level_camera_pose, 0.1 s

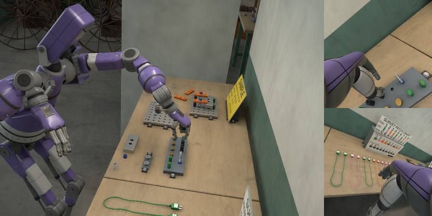R -307 636 872, 0 100 0, 76 0 -65, 96, tips 15 -12 123, 21 106 124, 4 106 125, -13 107 122. L 142 824 1225, -1 100 0, -97 -1 23, 11, tips 15 -28 125, 16 -65 126, 7 -44 74, -10 -40 66. Base. Camera 954, 3 48 88, 100 -7 0
R423659468500600500576500435096t500500500i500500500m500500500r500500500 L535706556499600500403499523011t500500500i500500500m500500500r500500500 B500500500

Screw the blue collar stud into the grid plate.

L537709549500600500401500516011m500500499
